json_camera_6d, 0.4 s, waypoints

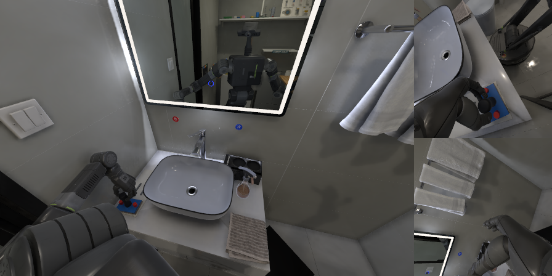R 523 236 200, -50 -58 64, 78 1 62, 96, tips 15 -12 123, 21 106 124, 4 106 125, -13 107 122, -28 104 102. L -413 285 679, -41 76 51, -91 -37 -18, 31, tips 15 -23 124, 24 -69 125, 6 -69 125, -10 -43 56, -22 -41 51. Base. Head 35 36. Camera 1439, -1 -80 -60
{"right": {"position": [0.523, 0.236, 0.200], "rotation": [0.370, -0.811, -0.453, 0.782, 0.008, 0.623], "gripper": 0.096, "thumb": [0.015, -0.012, 0.123], "index": [0.021, 0.106, 0.124], "middle": [0.004, 0.106, 0.125], "ring": [-0.013, 0.107, 0.122], "little": [-0.028, 0.104, 0.102]}, "left": {"position": [-0.413, 0.285, 0.679], "rotation": [-0.057, 0.538, -0.841, -0.912, -0.371, -0.176], "gripper": 0.031, "thumb": [0.015, -0.023, 0.124], "index": [0.024, -0.069, 0.125], "middle": [0.006, -0.069, 0.125], "ring": [-0.010, -0.043, 0.056], "little": [-0.022, -0.041, 0.051]}, "base": [0.000, 0.000, 0.000], "head": [0.617, 0.628]}

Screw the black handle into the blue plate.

{"right": {"position": [0.523, 0.235, 0.200], "rotation": [0.371, -0.811, -0.453, 0.781, 0.009, 0.624], "gripper": 0.096, "thumb": [0.015, -0.012, 0.123], "index": [0.021, 0.106, 0.124], "middle": [0.004, 0.106, 0.125], "ring": [-0.013, 0.107, 0.122], "little": [-0.028, 0.104, 0.102]}, "left": {"position": [-0.413, 0.286, 0.680], "rotation": [-0.059, 0.537, -0.841, -0.912, -0.373, -0.174], "gripper": 0.037, "thumb": [0.015, -0.021, 0.124], "index": [0.024, -0.072, 0.125], "middle": [0.006, -0.072, 0.124], "ring": [-0.009, -0.041, 0.058], "little": [-0.021, -0.041, 0.053]}, "base": [0.000, 0.000, 0.000], "head": [0.614, 0.627]}
